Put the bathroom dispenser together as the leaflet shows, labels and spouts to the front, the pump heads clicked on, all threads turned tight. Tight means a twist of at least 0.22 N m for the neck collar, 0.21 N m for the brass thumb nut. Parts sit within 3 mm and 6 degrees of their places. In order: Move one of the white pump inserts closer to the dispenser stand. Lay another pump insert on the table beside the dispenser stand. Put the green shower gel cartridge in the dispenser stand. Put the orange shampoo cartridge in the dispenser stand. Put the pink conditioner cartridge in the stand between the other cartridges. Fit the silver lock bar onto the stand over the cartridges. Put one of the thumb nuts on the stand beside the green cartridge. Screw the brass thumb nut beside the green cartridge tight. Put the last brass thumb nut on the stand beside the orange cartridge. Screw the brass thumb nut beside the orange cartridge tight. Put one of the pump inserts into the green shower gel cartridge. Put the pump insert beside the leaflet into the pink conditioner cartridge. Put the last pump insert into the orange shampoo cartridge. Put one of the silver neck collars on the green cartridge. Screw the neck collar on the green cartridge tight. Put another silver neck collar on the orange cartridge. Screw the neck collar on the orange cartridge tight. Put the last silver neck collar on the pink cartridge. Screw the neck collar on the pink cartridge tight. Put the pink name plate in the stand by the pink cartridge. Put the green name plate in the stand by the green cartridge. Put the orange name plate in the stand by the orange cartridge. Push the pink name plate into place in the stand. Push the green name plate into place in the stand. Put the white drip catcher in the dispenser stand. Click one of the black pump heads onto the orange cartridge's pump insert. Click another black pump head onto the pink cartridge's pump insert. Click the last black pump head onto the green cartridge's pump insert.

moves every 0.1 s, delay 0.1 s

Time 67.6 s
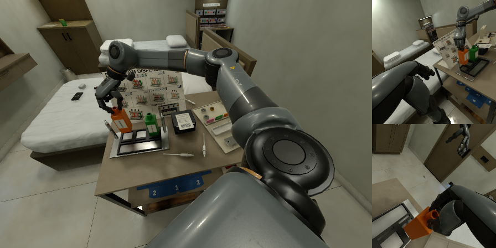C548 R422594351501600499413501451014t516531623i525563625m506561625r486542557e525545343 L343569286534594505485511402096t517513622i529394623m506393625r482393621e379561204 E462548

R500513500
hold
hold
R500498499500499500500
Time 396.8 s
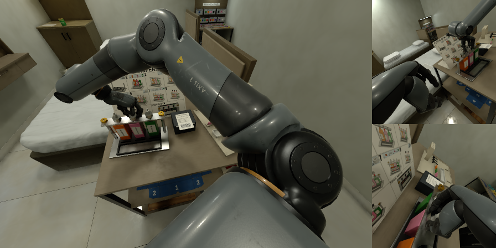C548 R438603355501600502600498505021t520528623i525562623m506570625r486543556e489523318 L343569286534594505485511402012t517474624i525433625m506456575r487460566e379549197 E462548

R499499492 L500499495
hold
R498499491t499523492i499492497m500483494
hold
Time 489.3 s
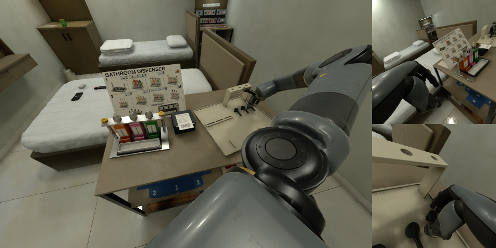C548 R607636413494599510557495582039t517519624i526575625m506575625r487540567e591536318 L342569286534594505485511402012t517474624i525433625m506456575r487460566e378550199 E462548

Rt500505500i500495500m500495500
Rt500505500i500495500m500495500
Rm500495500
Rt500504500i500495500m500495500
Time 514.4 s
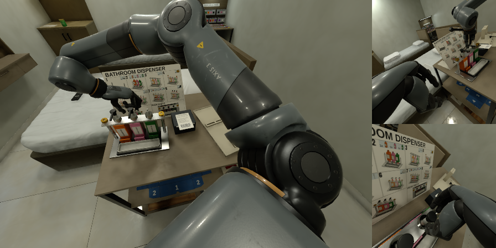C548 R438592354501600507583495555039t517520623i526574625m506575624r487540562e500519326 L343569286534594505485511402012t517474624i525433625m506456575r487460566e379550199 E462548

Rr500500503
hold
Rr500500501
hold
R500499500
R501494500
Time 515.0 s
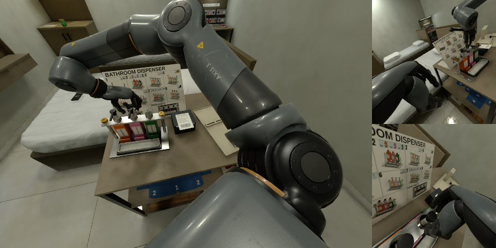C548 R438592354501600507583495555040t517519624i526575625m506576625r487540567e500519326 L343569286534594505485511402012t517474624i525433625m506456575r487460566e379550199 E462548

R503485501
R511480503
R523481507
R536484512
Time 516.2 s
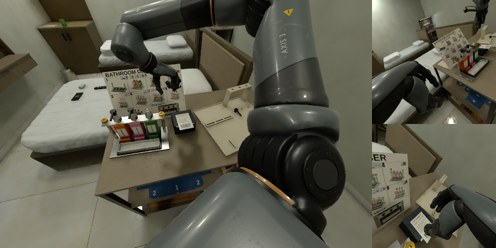C548 R483577369500600508584495554040t517519624i526575625m506576625r487540567e544508331 L343569286534594505485511402012t517474624i525433625m506456575r487460566e379550199 E462548

R551518517501501500500
R550523516e539514493
R548526516
R546528515
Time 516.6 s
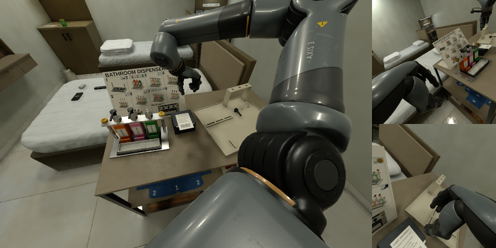C548 R505585376500600509585495553040t517519624i526575625m506576625r487540567e563513328 L342569286534594505485511402012t517474624i525433625m506456575r487460566e379550199 E462548

R547529515501501500500e535525491
R547528516e534526489
R548528516
R548527516501501500500
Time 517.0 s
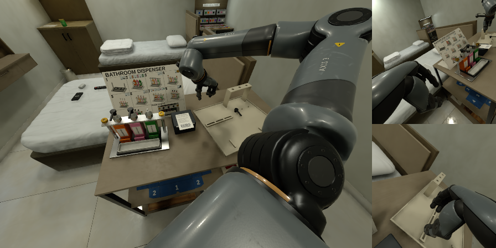C548 R526597383500600509585495553040t517519624i526575625m506576625r487540567e579523324 L342569286534594505485511402012t517474624i525433625m506456575r487460566e379550199 E462548

R548526516
R548525515
R548525515501500500500
R549525516
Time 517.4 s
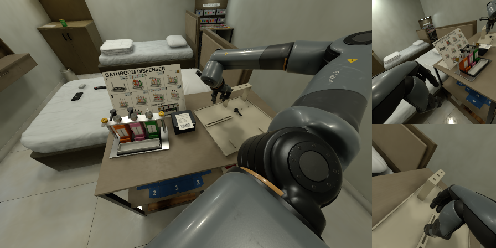C548 R547609390499600510585495552040t517519624i526575625m506576625r487540567e589530318 L343569286534594505485511402012t517474624i525433625m506456575r487460566e379550199 E462548

R549525516501501500500
R547524516
R545522515
R537518512501500500500
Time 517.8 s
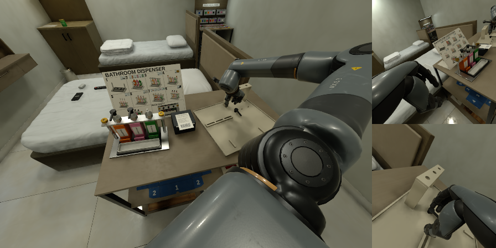C548 R569620397499599510586495551040t517519624i526575625m506576625r487540567e593532314 L342569286534594505485511402012t517474624i525433625m506456575r487460566e378550199 E462548

R527514509
R516508506
R506503502501501500500
R501500500
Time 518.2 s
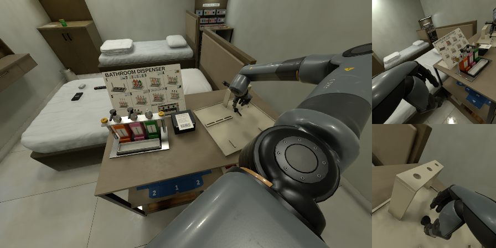C548 R581627402499599511586495552040t517519624i526575625m506576625r487540567e592533315 L342569286534594505485511402012t517474624i525433625m506456575r487460566e378550199 E462548

hold
hold
hold
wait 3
R499500499
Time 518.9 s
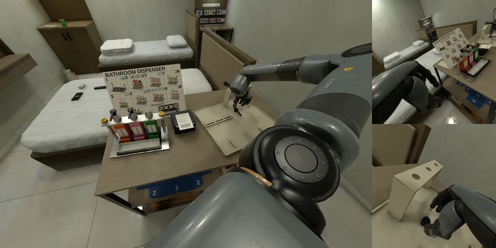C548 R582627402499599512586495551040t517519624i526575625m506576625r487540567e592533315 L342569286534594505485511402012t517474624i525433625m506456575r487460566e379550199 E462548

hold
R500500500
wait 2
R500507500500499501500
R500514500
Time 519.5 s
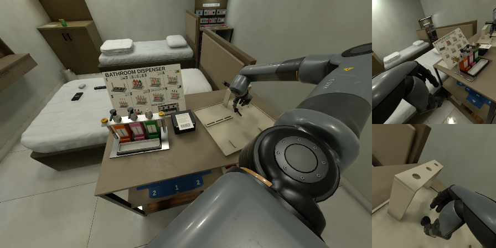C548 R582627402499599512586495551040t517519624i526575625m506576625r487540567e592533315 L343569286534594505485511402012t517474624i525433625m506456575r487460566e379550199 E462548

R500515500499499501500
R500514501
R500512501
R500510499
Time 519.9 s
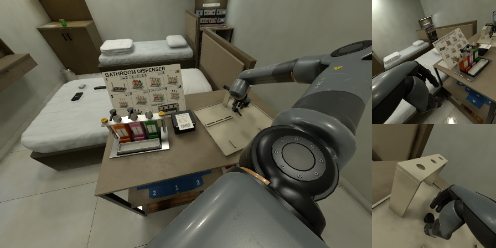C548 R582633402498599511585496552040t517519624i526575625m506576625r487540567e590533318 L343569286534594505485511402012t517474624i525433625m506456575r487460566e379550199 E462548

R500506499
hold
hold
hold
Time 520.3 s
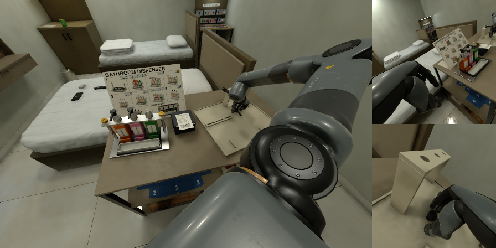C548 R582636401498599511585496552040t517519624i526575625m506576625r487540567e588533320 L342569286534594505485511402012t517474624i525433625m506456575r487460566e379550199 E462548

Rt500506500i500495500m500495500
hold
Ri500495500m500495500
Rt500505500i500495500m500495500
Rt500505500i500495500m500495500
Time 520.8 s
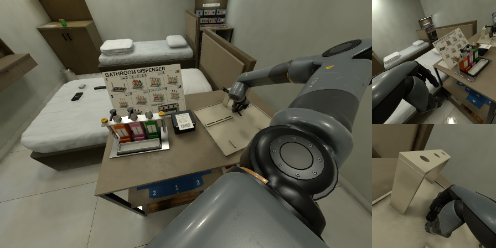C548 R581636401498599511585496552029t517524624i526570625m506571625r487540567e588533320 L342569286534594505485511402012t517474624i525433625m506456575r487460566e379550199 E462548

Ri500495500m500495500
Rt500505500i499495500m500495500
Rt500500499i500499500m500495500
Rm500495500
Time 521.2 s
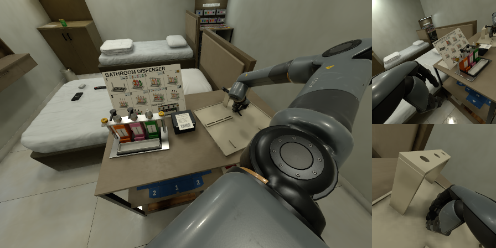C548 R582636402498599511585496552020t517529624i525566625m506565625r487540567e588533320 L342569286534594505485511402012t517474624i525433625m506456575r487460566e379550199 E462548

Rt500508498i500495499m500497499
Rt502522493i499488496m500492496r500500498
Rt503530490i499484495m500489494r500500497
R500497500t503528490m500488494
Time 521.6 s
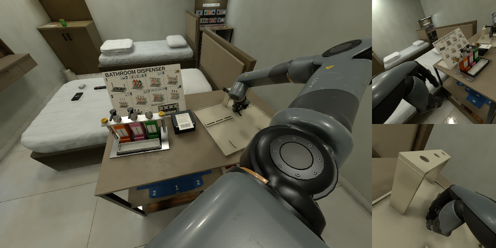C548 R581636402498599511585496552017t517530623i525565625m506563624r487540566e588533320 L342569286534594505485511402012t517474624i525433625m506456575r487460566e378550199 E462548

R500493500r500500497
R500490499t504526490i499484495r500500497
R499490499
R495489499r500500497
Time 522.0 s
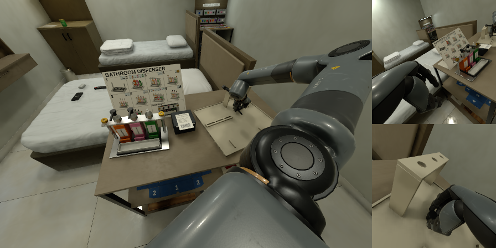C548 R582633401498599511585496552016t516531623i525565625m506562624r487540562e590533318 L342569286534594505485511402012t517474624i525433625m506456575r487460566e379550199 E462548

R491488498
R484488494
R472486490499501500500r500501497
R461484486499502500500
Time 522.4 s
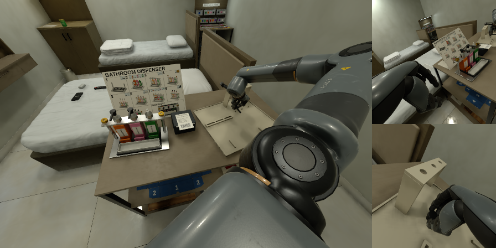C548 R576628399498599511586496552016t516531623i525565625m506563624r487540560e591532316 L342569286534594505485511402012t517474624i525433625m506456575r487460566e378550199 E462548

R453483484499503500500t504528489i499483494m500488494
R450483483498503499500t505531487i498481493m500486493r500501499
R449482482498503499500t505534484i498480492m500484492r500502499
R449482482498503500500t506536483i498479492
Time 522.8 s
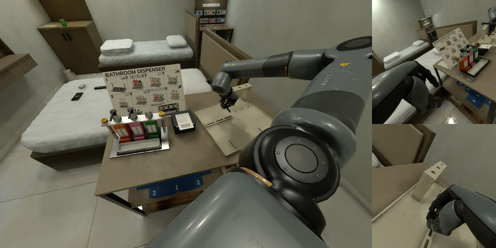C548 R555620392499600509588497548016t516531623i525565625m506562624r487542557e589531318 L343569286534594505485511402012t517474624i525433625m506456575r487460566e379550199 E462548

R449482482498502500500
R449482482498502500500m500483492
R449482483498503500500
R449482483498503500500
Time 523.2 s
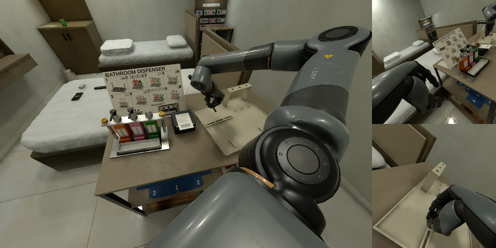C548 R533612384499600507590497544015t516532623i525565625m506562624r486543556e580529325 L342569286534594505485511402012t517474624i525433625m506456575r487460566e378550199 E462548

R449482482499502500500
R450482482499502500500
R450482482498503500500
R450482482498503500500
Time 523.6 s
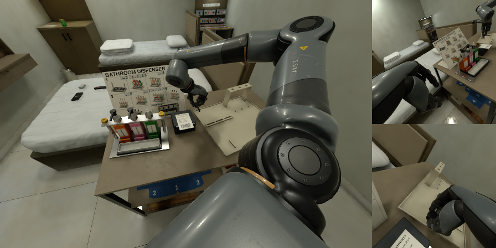C548 R510604376500600506591498541015t516532623i525565625m506562624r486543556e566526333 L342569286534594505485511402012t517474624i525433625m506456575r487460566e379550199 E462548

R450482483498502500500e459492510
R450482483498502500500e457491507
R449481482499503500500
R449481482499503501500e454492501
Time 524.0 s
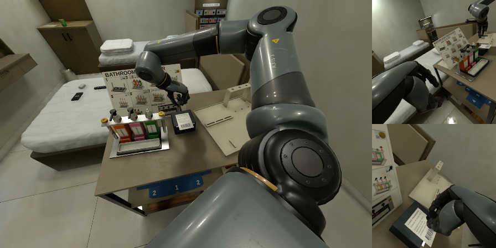C548 R488596368501600503593498537015t516532623i525565625m506562624r486543556e548523338 L343569286534594505485511402012t517474624i525433625m506456575r487460566e379550199 E462548

R450482482498502501500e451481492
R451483482498502500500e450480487
R453482483499502500500e452484484
R461488486499502500500e461493487
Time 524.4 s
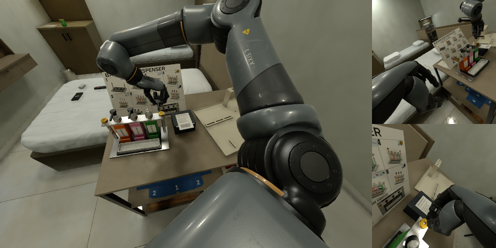C548 R466588360501600501594499533015t516532623i525565625m506562624r486543556e526516335 L343569286534594505485511402012t517474624i525433625m506456575r487460566e379550199 E462548

R473498491
R486505495500501501500
R495504499
hold
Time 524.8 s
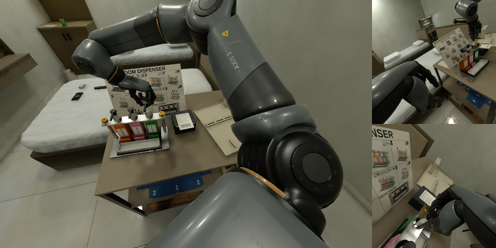C548 R456587357501600501595499531015t516532623i525565625m506562624r486543556e514515331 L343569286534594505485511402012t517474624i525433625m506456575r487460566e379550199 E462548

hold
hold
hold
hold
hold
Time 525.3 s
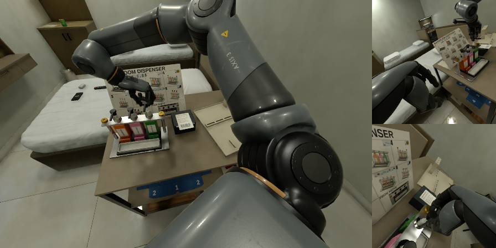C548 R455587357501600501595499531015t516532623i525565625m506562624r486543556e513516332 L343569286534594505485511402012t517474624i525433625m506456575r487460566e379550199 E462548

hold
R501499500
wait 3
R500502499501499499500
R500505499502499499500
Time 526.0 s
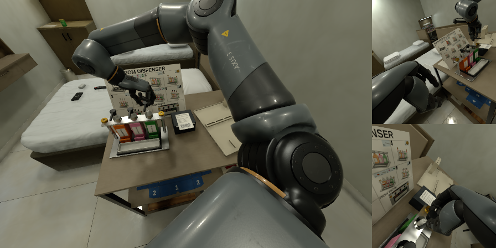C548 R456587357501600501595499531015t516532623i525565625m506562624r486543556e514516332 L343569286534594505485511402012t517474624i525433625m506456575r487460566e379550199 E462548

R500506499503499499500
R500506499502499499500
R500504499501499499500
hold
